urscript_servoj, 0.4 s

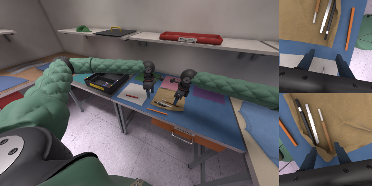R joints 86 34 -91 113 85 -83 1, 681 -13 823, 2 9 -100, 98 -21 0, 49. L joints 87 53 -91 120 91 -79 -29, 658 176 841, -2 -17 -98, -100 9 1, 58. Torso joints 544. Base. Camera 140 36 1311, 69 31 -66, 41 -91 0
servoj([1.4994, 0.5969, -1.5968, 1.9767, 1.4781, -1.4410, 0.0256]) # right
rq_move(142) # right
servoj([1.5140, 0.9310, -1.5860, 2.0957, 1.5913, -1.3820, -0.5064]) # left
rq_move(120) # left
set_torso([0.544])
set_base([0.000, 0.000, 0.0000])

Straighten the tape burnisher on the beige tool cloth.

servoj([1.4990, 0.5823, -1.6017, 1.9632, 1.4800, -1.4501, 0.0137]) # right
rq_move(149) # right
servoj([1.5125, 0.9516, -1.5856, 2.1008, 1.5841, -1.3848, -0.5085]) # left
set_base([0.000, 0.000, 0.0002])
